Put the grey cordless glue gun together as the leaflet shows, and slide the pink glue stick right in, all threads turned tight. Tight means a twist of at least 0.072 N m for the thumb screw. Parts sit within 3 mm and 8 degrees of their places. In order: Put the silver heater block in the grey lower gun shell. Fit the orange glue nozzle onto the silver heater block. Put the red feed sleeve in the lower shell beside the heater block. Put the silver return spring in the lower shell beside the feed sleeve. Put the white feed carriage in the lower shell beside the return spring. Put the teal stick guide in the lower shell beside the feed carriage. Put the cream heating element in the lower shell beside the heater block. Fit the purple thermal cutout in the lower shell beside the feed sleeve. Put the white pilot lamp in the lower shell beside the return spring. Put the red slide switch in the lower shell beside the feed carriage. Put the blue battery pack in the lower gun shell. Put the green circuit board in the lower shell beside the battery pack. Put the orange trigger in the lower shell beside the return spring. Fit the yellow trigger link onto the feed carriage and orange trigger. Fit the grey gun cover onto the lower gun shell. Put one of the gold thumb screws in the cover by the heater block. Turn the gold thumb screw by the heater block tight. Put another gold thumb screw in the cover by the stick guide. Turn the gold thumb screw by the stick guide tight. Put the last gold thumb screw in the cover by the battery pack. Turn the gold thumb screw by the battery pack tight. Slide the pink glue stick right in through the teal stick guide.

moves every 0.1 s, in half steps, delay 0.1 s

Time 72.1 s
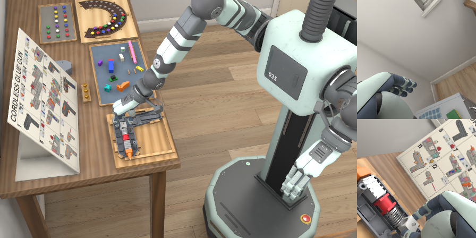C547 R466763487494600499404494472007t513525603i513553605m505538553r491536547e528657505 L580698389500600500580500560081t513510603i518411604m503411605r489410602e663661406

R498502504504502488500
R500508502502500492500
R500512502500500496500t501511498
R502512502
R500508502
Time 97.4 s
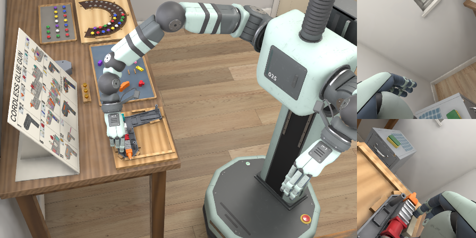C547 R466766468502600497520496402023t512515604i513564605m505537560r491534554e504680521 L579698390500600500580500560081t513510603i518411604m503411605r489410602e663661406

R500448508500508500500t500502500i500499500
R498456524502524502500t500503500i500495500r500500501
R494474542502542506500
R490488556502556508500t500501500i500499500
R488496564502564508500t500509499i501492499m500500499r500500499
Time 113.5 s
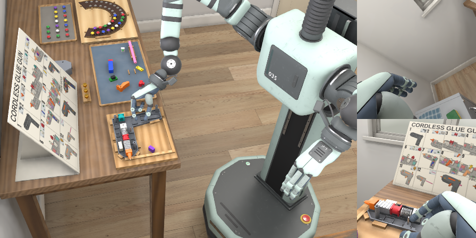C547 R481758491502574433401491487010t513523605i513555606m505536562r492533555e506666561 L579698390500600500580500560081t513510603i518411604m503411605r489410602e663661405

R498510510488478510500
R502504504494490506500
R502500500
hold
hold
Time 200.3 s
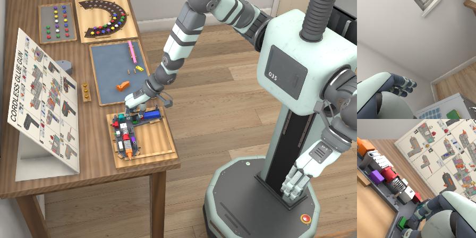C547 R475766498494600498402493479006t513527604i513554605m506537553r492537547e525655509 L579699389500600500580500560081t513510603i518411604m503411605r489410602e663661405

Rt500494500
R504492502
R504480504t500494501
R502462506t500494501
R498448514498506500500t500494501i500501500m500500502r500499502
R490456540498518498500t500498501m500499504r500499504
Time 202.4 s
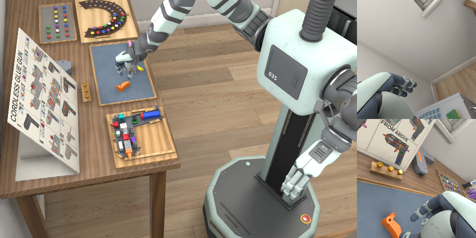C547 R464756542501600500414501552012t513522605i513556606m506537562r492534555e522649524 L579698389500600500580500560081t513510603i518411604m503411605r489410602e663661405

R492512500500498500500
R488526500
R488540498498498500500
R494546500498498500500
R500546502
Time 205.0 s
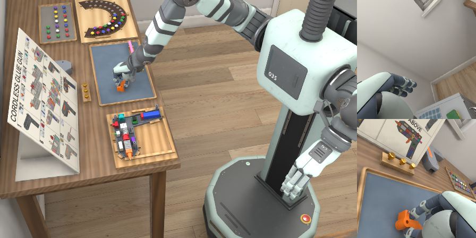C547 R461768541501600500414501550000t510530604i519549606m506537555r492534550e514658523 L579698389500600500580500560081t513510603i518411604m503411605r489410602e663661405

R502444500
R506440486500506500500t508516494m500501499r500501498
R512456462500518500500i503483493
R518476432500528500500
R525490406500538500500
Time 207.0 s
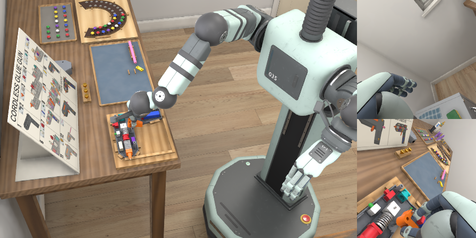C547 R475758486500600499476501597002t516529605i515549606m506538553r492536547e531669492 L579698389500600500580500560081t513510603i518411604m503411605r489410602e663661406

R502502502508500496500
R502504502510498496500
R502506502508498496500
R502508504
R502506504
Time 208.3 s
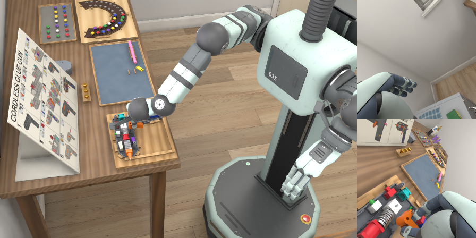C547 R476760486504600507475495597002t516529605i515549606m506538553r492536547e532675488 L579699389500600500580500560081t513510603i518411604m503411605r489410602e663661406

R502520504
R502520502
R500516502
R500512502
R500508504
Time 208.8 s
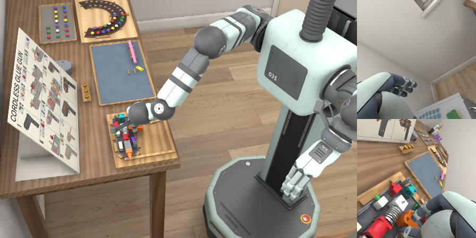C547 R476764486504600507475495597002t515529605i515549606m506538553r492536547e531677488 L579699389500600500580500560081t513510603i518411604m503411605r489410602e663661406

hold
hold
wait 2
R502500502t501513496i501487495
Rt500504499i500495499
Rt500499500i500501500
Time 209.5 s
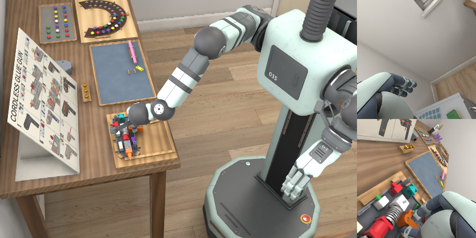C547 R476764486504600506475495597002t515529605i515549606m506538553r492536547e531678488 L580699389500600500580500560081t513510603i518411604m503411605r489410602e663661405

hold
Rt500499500
Rt500499500i500501500
Rt500497500i500503500
Rt500496500i500504500
Rm500500501r500500501
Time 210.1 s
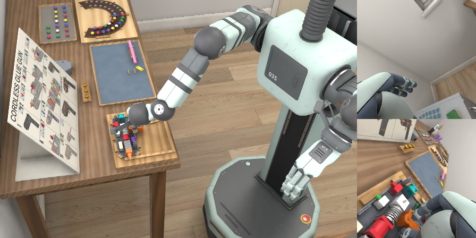C547 R476765486504600507475495597006t515526605i515552606m506538553r492536547e531678488 L579699389500600500580500560081t513510603i518411604m503411605r489410602e663661405

Rt499499500i499501500m500499504r500499504
R500496504i498500500m500498506r500499504
R500490504t498501500m500499506r500499504
R500480504m500500505r500499504
R502466510498496500500m500500502r500499504
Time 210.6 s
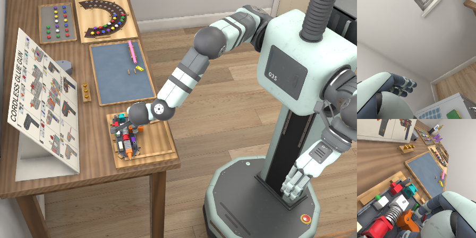C547 R476764486504600507475495597009t514523605i513555606m506536559r492535551e531677488 L579699389500600500580500560081t513510603i518411604m503411605r489410602e663661406

R500458520498488500500m499500502r500499503
R500466544498470498500t500499500i500501500
R500484568498454498500
R499494584496442498500e498428554
R497496590496436498500
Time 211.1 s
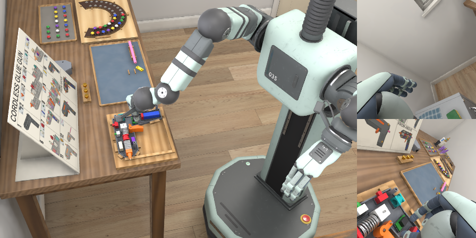C547 R476757494504600506457496590010t513523605i513556606m505536562r492534555e533664493 L580699389500600500580500560081t513510603i518411604m503411605r489410602e663661406

R497498592496432498500
R499498594496432498500
R499498594496434500500
R499498594496434500500
R499500592496434500500
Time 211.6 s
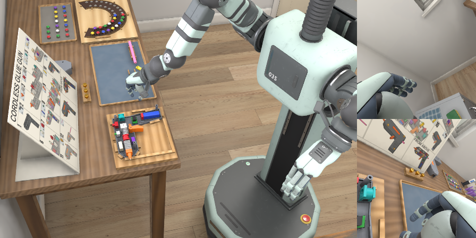C547 R476756517503600504414501550010t513523605i513556606m505536562r492534555e532649510 L580698389500600500580500560081t513510603i518411604m503411605r489410602e663661406

R497498594496434500500
R497498594496434500500e467480650
R497500594498436500500e479492640
R499500592500436500500e487506626
R499498590498432500500e489516610
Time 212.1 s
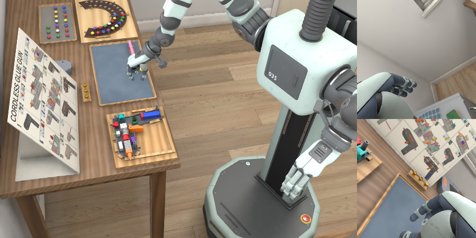C547 R476757541503600502400503495010t513523605i513556606m505536562r492534555e524643543 L579698390500600500580500560081t513510603i518411604m503411605r489410602e663661405

R501498590498432500500e481528582
R499500594498432502500e472540558
R499504588498434502500e472546558
R501510582498438502500e478550568
R504510560498456502500
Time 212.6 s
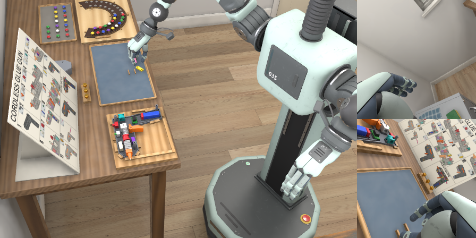C547 R475757564501600501420501440010t513523605i513556606m505536562r492534555e519650565 L579698390500600500580500560081t513510603i518411604m503411605r489410602e663661405

R504508536500476500500
R502502514500490500500
hold
hold
hold
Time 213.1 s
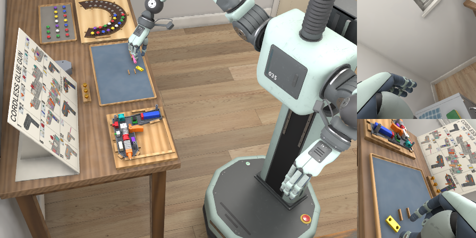C547 R476759572501600500436500423010t513523605i513556606m505536562r492534555e517656573 L579698390500600500580500560081t513510603i518411604m503411605r489410602e663661405

hold
hold
R502502494500498500500
R500510488
R500524486502496500500
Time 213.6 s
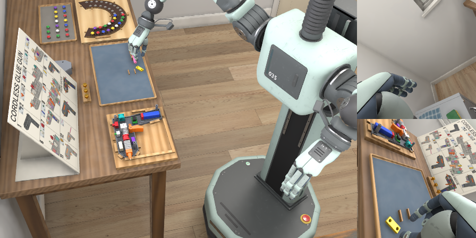C547 R475760572501600500436500423010t513523605i513556606m505536562r492534555e517656573 L579698390500600500580500560081t513510603i518411604m503411605r489410602e663661405

R502538486
R502544492
R502544498
R502532500
R502518500
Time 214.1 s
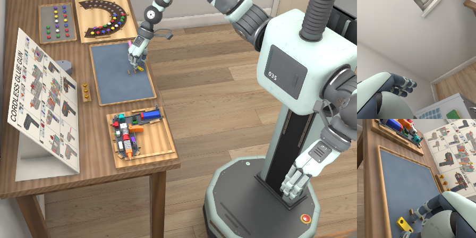C547 R475770569501600501437501422010t513523605i513556606m505536562r492534555e513662574 L579698390500600500580500560081t513510603i518411604m503411605r489410602e663661405

Ri499501500
Ri499501500
hold
Rt500505500i500497500
Rt500506500i500495500
Rt500507500
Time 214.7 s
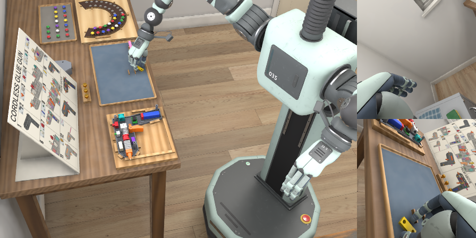C547 R475771569501600500438501422009t513523605i513554605m505536562r492534555e512664575 L579698390500600500580500560081t513510603i518411604m503411605r489410602e663661405

Rt500507500i501494500
Rt500506500i501493500
Rt500502499i500496499
Rt501506497i501493497
Rt501510496i502489495m501500498r500500498
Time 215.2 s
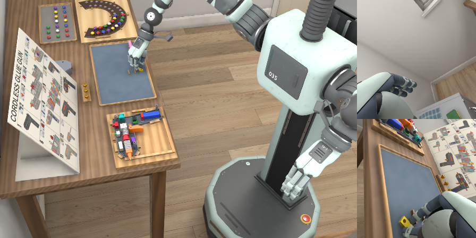C547 R475770569500600500438500422001t513530605i513551607m505536562r492534555e512664575 L580698389500600500580500560081t513510603i518411604m503411605r489410602e663661405

R504506504t501511496i502488496
Rm500500497r500500497
Rm500500497
Rr500500498
Rt501506498i502492497m500500497r500500498
R500500502500500500500
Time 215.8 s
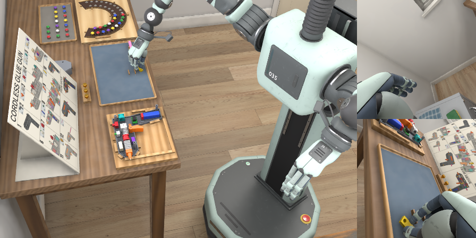C547 R475771569500600500438500422000t513531604i513550606m505536558r492534552e512664575 L579698390500600500580500560081t513510603i518411604m503411605r489410602e663661405

hold
Ri501492498m500501499r500501499
hold
R502498500
hold
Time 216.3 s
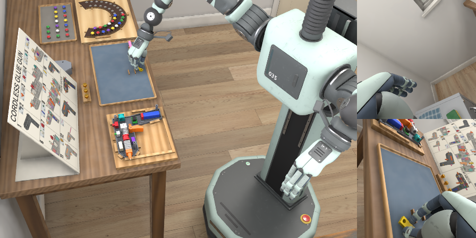C547 R475771569500600500438500422001t513530604i514550606m505537556r492535550e512664575 L579698390500600500580500560081t513510603i518411604m503411605r489410602e663661405

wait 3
Rt500504499i500496499
Rt500499500i500500501
Ri500501500
Rt500499500
Ri500501499
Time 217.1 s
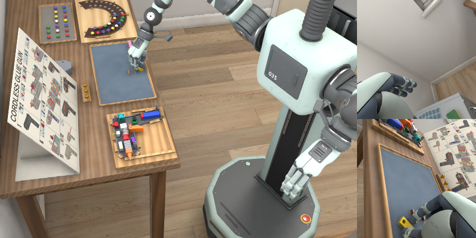C547 R475770569500600500438500422003t513528605i514551606m505537556r492535550e512664574 L579698390500600500580500560081t513510603i518411604m503411605r489410602e663661405

Rt500499500i500502500
Rt501496500i500505500
Ri500505500
Rt500497500i499505500
hold
R502500500498500502500
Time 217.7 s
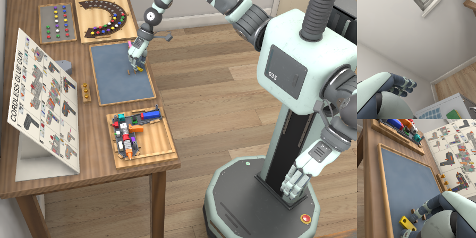C547 R475771569500600500438501422009t513525605i514554605m505537556r492535550e512664574 L579698390500600500580500560081t513510603i518411604m503411605r489410602e663661405

R502504500496498504500i500503500
R502506500494498504500
R502506500492496506500
R500506500i499501500m500499507r500499506
Rt500503500i499499500
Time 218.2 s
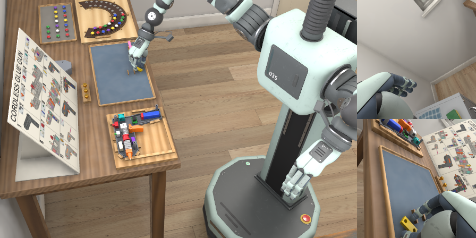C547 R475771569497600496439496421011t512524604i514557605m505537556r492535550e513665577 L580698390500600500580500560081t513510603i518411604m503411605r489410602e663661405

R500508500498500500500t501507499i500494499m500500504r500500503
R500508500t501511497i501491498m500500498r500500498
Rt501511497i501491498
R500506500500500500500t500497501i499503501m500500502r500500502
R502502502504498498500t500493502i499505502m500500502
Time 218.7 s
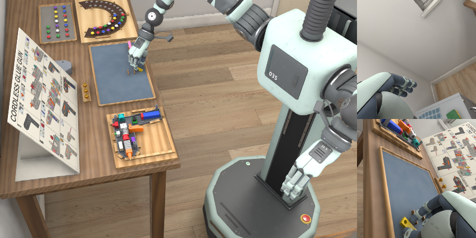C547 R475771568497600495440494421001t513529603i514550604m506536559r492534553e513666578 L579699390500600500580500560081t513510603i518411604m503411605r489410602e663661405

R502500502508496496500t499493502i499506502
R502498502508494494500t499492501i500503500m500500501
R502498502506496494500t499493501
hold
Rt500501500i499501500
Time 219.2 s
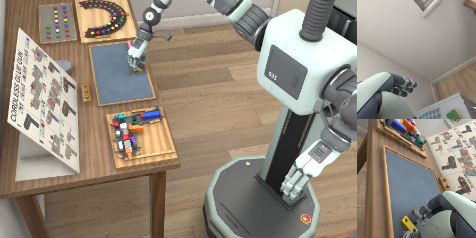C547 R475771569500600500442500419011t512522605i513555605m506536562r492534556e512665575 L579698390500600500580500560081t513510603i518411604m503411605r489410602e663661405

Rt500503500
Rt501506499i500498500
Rt500507499i500496500
Rt500506500i500495500
Ri501496500
Rt500503500i501495500
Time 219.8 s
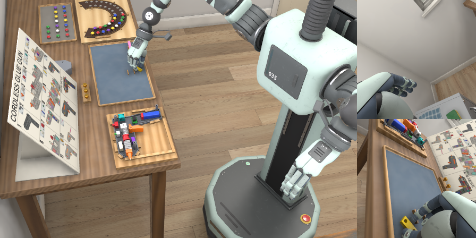C547 R475771569501600501442501418004t513528604i513552605m506536562r492534556e512664574 L579698390500600500580500560081t513510603i518411604m503411605r489410602e663661405

Rt500501500i500498500
Rt500505498i500496498m500500499r500500499
Rt501506498i501495498m500500497r500500497
Rt501507498i501494498
Rm500500497
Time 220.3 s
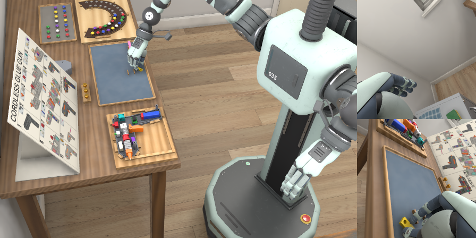C547 R475771569501600500442501418001t513530604i513550605m506536561r492534555e512664574 L579698390500600500580500560081t513510603i518411604m503411605r489410602e663661405

Rm500500497r500500498
Rr500500498
hold
Rm500501498r500501498
R504500504
R506500506500494500500
R508500508500484500500
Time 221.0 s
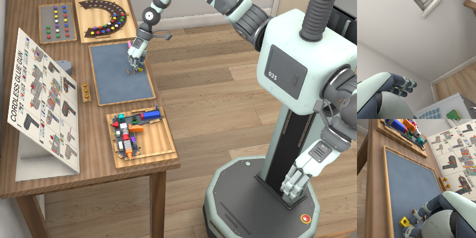C547 R475770569501600501442501418001t513530604i513550605m506537556r492535550e512664575 L579698390500600500580500560081t513510603i518411604m503411605r489410602e663661405

R506500506500474500500
R504500504500466500500
R502502502500464500500
R502500500500462500500
R502500500500462500500
